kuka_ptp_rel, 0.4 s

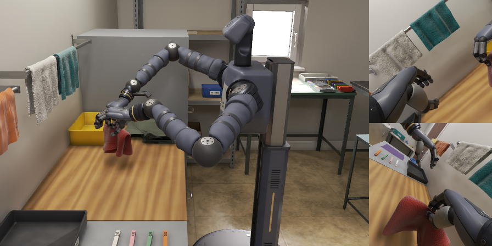R joints 110 31 -128 93 -17 10 118, 602 -19 179, 19 31 -93, 42 83 36, 2, tips 17 45 121, 20 63 126, 3 62 126, -13 57 122, -28 57 109. L joints 58 59 -57 123 24 -53 58, 597 191 242, 54 -14 -83, -80 20 -56, 44, tips 15 -17 124, 21 -76 125, 4 -77 126, -13 -77 122, -28 -79 109. Torso joints 669. Base. Camera 330 1514 731, -2 -94 -33, -100 2 1

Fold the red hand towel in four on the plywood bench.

R: PTP_REL {A1 -7.80, A2 6.02, A3 7.36, A4 3.73, A5 -0.08, A6 -13.56, A7 -2.33}
R: GRIP(0.0)
R: SET_middle({middle_x -0.1, middle_y -1.2, middle_z -0.4})
L: PTP_REL {A1 -0.04, A2 0.08, A3 0.01, A4 -0.02, A5 0.02, A6 0.10, A7 0.01}
L: GRIP(43.8)
